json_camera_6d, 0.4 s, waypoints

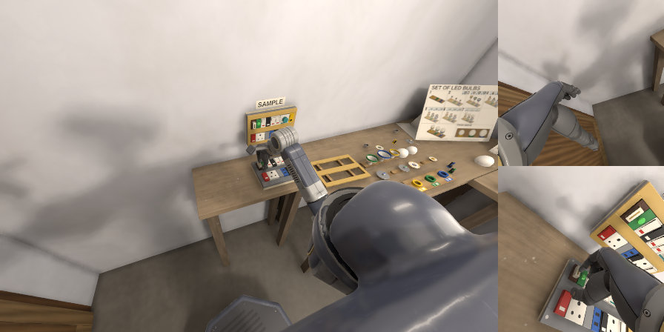R 57 -9 737, 0 71 70, -33 -66 67, 23, tips 15 20 124, 15 73 126, 7 44 74, -10 40 66, -22 39 60. L -468 171 211, 0 71 70, 57 58 -59, 96, tips 15 12 123, 21 -106 124, 4 -106 125, -13 -107 122, -28 -104 102. Base. Head -35 45. Camera 585, 0 -71 -70
{"right": {"position": [0.057, -0.009, 0.737], "rotation": [-0.943, 0.230, -0.240, -0.332, -0.662, 0.671], "gripper": 0.023, "thumb": [0.015, 0.020, 0.124], "index": [0.015, 0.073, 0.126], "middle": [0.007, 0.044, 0.074], "ring": [-0.010, 0.040, 0.066], "little": [-0.022, 0.039, 0.060]}, "left": {"position": [-0.468, 0.171, 0.211], "rotation": [0.823, -0.399, 0.404, 0.568, 0.577, -0.587], "gripper": 0.096, "thumb": [0.015, 0.012, 0.123], "index": [0.021, -0.106, 0.124], "middle": [0.004, -0.106, 0.125], "ring": [-0.013, -0.107, 0.122], "little": [-0.028, -0.104, 0.102]}, "base": [0.000, 0.000, 0.000], "head": [-0.604, 0.778]}

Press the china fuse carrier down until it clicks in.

{"right": {"position": [0.060, 0.010, 0.745], "rotation": [-0.943, 0.230, -0.240, -0.332, -0.662, 0.671], "gripper": 0.023, "thumb": [0.015, 0.020, 0.124], "index": [0.015, 0.073, 0.126], "middle": [0.006, 0.044, 0.074], "ring": [-0.010, 0.041, 0.065], "little": [-0.021, 0.039, 0.059]}, "left": {"position": [-0.468, 0.172, 0.211], "rotation": [0.823, -0.399, 0.404, 0.568, 0.577, -0.587], "gripper": 0.096, "thumb": [0.015, 0.012, 0.123], "index": [0.021, -0.106, 0.124], "middle": [0.004, -0.106, 0.125], "ring": [-0.013, -0.107, 0.122], "little": [-0.028, -0.104, 0.102]}, "base": [0.000, 0.000, 0.000], "head": [-0.603, 0.778]}
